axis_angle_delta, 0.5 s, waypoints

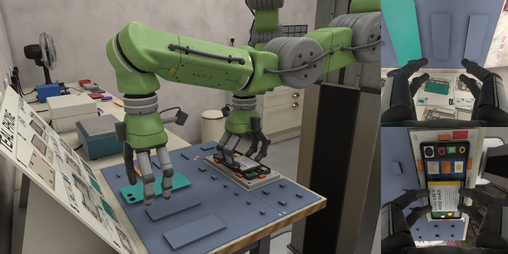R 348 26 24, 0 1 -100, -100 -1 0, 50, tips 18 -33 134, 18 33 134, -18 33 134, -18 -33 134. L 636 95 79, 0 0 -100, -1 100 0, 65, tips 19 40 147, 18 -40 146, -18 -41 147, -18 41 147. Base. Camera 788 562 359, -45 -84 -32, -88 48 -4

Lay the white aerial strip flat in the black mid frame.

right position: 0.0 0.0 0.1; gripper: 5.5; thumb: 0.0 -0.2 0.2; index: 0.0 0.3 0.2; middle: 0.0 0.3 0.2; ring: 0.0 -0.2 0.2
left position: 0.0 0.0 0.0; gripper: 6.5; thumb: 0.0 0.0 0.0; index: 0.0 0.0 0.0; middle: 0.0 0.0 0.0; ring: 0.0 -0.1 0.0
base: 0.0 0.0 0.0
